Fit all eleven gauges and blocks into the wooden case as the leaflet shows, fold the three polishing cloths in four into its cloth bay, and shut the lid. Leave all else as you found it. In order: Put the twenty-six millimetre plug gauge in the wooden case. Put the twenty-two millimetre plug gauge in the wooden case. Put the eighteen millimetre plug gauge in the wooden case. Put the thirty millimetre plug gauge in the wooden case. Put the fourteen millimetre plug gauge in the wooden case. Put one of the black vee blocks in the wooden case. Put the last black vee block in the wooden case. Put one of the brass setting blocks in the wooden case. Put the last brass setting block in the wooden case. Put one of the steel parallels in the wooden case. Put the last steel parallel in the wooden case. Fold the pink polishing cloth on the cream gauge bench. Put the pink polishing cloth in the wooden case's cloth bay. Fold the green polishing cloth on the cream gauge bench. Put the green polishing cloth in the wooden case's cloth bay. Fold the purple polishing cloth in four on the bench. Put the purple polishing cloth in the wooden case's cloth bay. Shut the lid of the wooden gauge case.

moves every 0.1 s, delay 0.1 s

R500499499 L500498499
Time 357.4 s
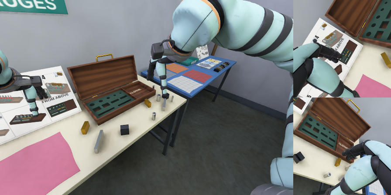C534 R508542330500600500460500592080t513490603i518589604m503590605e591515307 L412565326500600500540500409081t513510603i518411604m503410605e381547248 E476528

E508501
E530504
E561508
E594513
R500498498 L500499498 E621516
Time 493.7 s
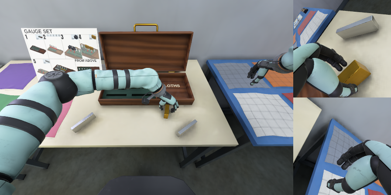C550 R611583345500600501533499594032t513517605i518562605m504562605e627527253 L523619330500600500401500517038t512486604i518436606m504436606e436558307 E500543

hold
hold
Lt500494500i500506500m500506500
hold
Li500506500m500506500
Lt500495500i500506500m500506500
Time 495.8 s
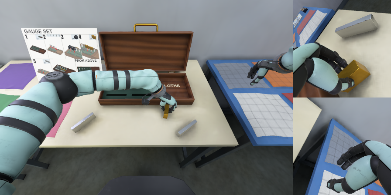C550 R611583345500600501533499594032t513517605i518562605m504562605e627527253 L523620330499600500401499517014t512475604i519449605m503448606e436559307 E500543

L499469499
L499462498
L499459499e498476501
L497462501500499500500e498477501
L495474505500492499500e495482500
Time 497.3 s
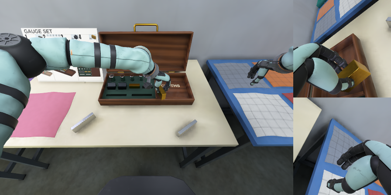C550 R611583345500600500533499594032t513517605i518562605m504562605e627527253 L515598343500600500409500459014t512475604i519449605m503448606e429534306 E500543

L492497512500483500500e504489498
L491497512500483500500e507490499
L491497512501484500500e508490499
L491498511501484500500
L492497511500483499500
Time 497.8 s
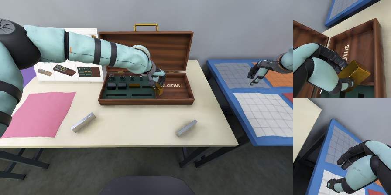C550 R611583345500600500533499594032t513517605i518562605m504562605e627527253 L511598351500600500426500433014t512475604i519449605m503448606e431527305 E500543

L492497512500483499500
L491497512500483500500
L491497511500483500500
L491498511500483500500
L492497512500483500500t505468485i497522490m501513494
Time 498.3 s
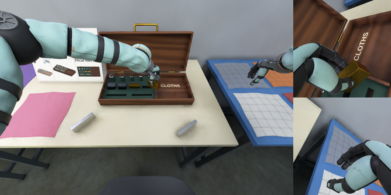C550 R611583345500600500533499594032t513517605i518562605m504562605e627527253 L506598358501600500451500413014t512475604i519449605m503448606e434524305 E500543

L492497512501484500500
L491498511501484500500
L491497511500483500500
L492497511500483500500e516499500
L492498512500484500500
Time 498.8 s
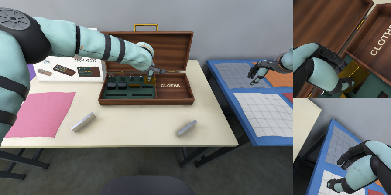C550 R611583345500600500533499594032t513517605i518562605m504562605e627527253 L502598365501600500481500402014t513475604i518449605m503449606e439523305 E500543

L492501510500485500500
L493506508500486500500
L495514505501491500500
L497520501
L499519499
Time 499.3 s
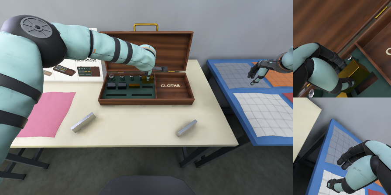C550 R611583345500600501533499594032t513517605i518562605m504562605e627527252 L499604370501600500504500400014t513475604i518449605m503449606e445526305 E500543

L499515499
L499508499
L499503498
L499499498
hold
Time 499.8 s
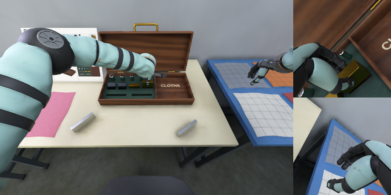C550 R611583345500600501533499594032t513517605i518562605m504562605e627527252 L499611370501600501504500400014t513475604i518449605m503449606e447531306 E500543

hold
L498498499500503500500
L497499498500506499500
hold
L498498498
L499498499t503468485
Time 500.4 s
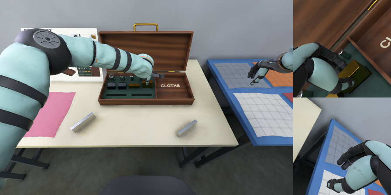C550 R611583345500600500533499594032t513517605i518562605m504562605e627527252 L499611370502600500499500400014t513475604i518449605m503449606e445532306 E500543

hold
hold
hold
L499497498
L499498498
L500498498
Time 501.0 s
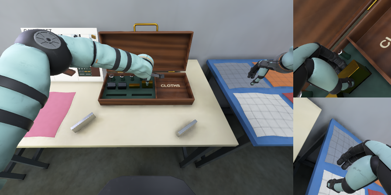C550 R611583345500600500533499594032t513517605i518562605m504562605e627527252 L499612370502600500499500400014t512475604i518449605m502449606e445532306 E500543

L500498498
L499498498
L498499498
L499500499
L499500499
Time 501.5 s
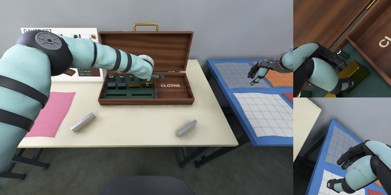C550 R611583345500600500533499594032t513517605i518562605m504562605e627527252 L499613370502600500499500400014t512475604i518449605m502449606e445532307 E500543

L499499498
hold
hold
L499499499
L499501499
L499502498
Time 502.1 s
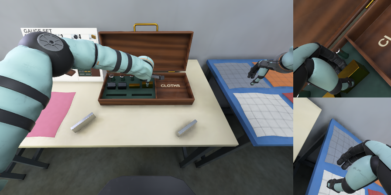C550 R611583345500600501533499594032t513517605i518562605m504562605e627527252 L499614370502600500499500400014t512475604i518449605m502449606e445533307 E500543

L498502498
L498502499t503469485m502513493
L499501499
L499501498
L499500498m500511495
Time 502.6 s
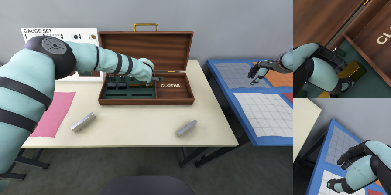C550 R611583345500600500533499594032t513517605i518562605m504562605e627527252 L499616370502600500499500400014t512476604i518449605m504449605e445535307 E500543

L499499498
hold
hold
L499498498t501483495i499512496m500506498
Lt500501500i500501500m500501500
L499498498i500499500m500499500
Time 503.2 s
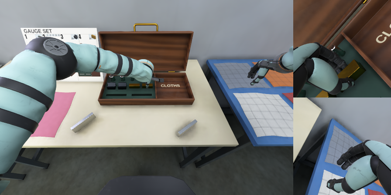C550 R611583345500600501533499594032t513517605i518562605m504562605e627527252 L499617370502600500499501400015t512476604i518449606m504448606e446536307 E500543

Lt500502500i500499500m500499500
Li500498499m500498499
Lt500502499i500498499m500497499
Lt500505499i500493499m500493499
Lt500503500i500494500m500495500
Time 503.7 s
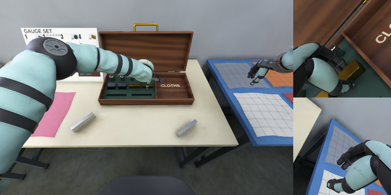C550 R611583345500600501533499594032t513517605i518562605m504562605e627527253 L499617370502600500499500400021t512479604i518446605m504445605e445536307 E500543

Li500496500m499497500
Lt500500501
hold
hold
L499498498
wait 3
R493500496500497500500 L499493499e503496499
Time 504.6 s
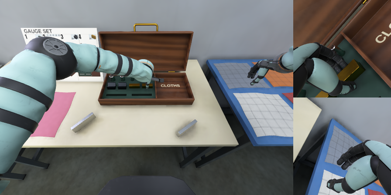C550 R611583345500600501533499594032t513517605i518562605m504562605e627527253 L499617370502600500499500400028t512481605i518441605m503441605e445536307 E500543

R486502493500495500500 L499485499
R480503490500492500500 L498476498
R474504488500490500500 L495470496
R470505486500488500500 L483475487500495500500
R468507485500487500500 L472484479500490500500t500502500i500498500m500497500
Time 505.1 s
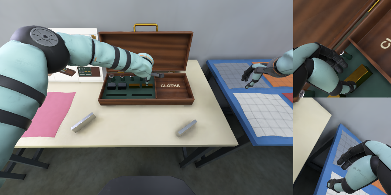C550 R602585342500600501523499597032t513517605i518562605m504562605e627527251 L498608370502600501499501400028t512481605i518441605m503441605e444529306 E500543

R467507485500487501500 L465491474500488500500
R467507485499487501500 L461495472499488501500e480479492
R467507485499487500500 L459497471499487501500e481480491
R468507485500487500500 L459498470499486500500e481481490
R468507485500487501500 L460497470499487500500e479485490
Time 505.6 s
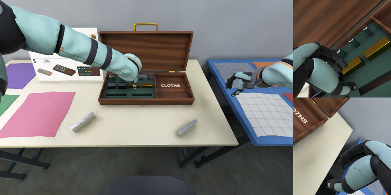C550 R585590334500600500498500600032t513517605i518562605m504562605e628528251 L480604356502600501520501402032t512483605i518439605m503438605e432516302 E500543

R467507484500487501500 L460498470499487501500e478488490
R467507484500487500500 L459498470499486501500e473496491
R468507485500487500500 L459497470499486501500e470499490
R467507485500487500500 L459498470499487501500e466501488
R468507485500487500500 L460498471499487501500e466503487
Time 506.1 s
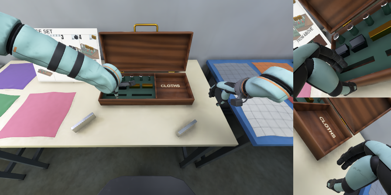C550 R568595326500600501473500596032t513517605i518562605m504562605e627530255 L459603341501600501544500410032t512483605i518439605m503438605e417510296 E500543

R468507485499487500500 L460498471499487501500e465506485
R468507485499487501500 L460498470499487501500e466507483
R468507485500487501500 L460498470500486501500e464508480
R470508484500488500500 L460498470500486501500e466509478
R478514483500492500500 L462502472499487501500e468512478
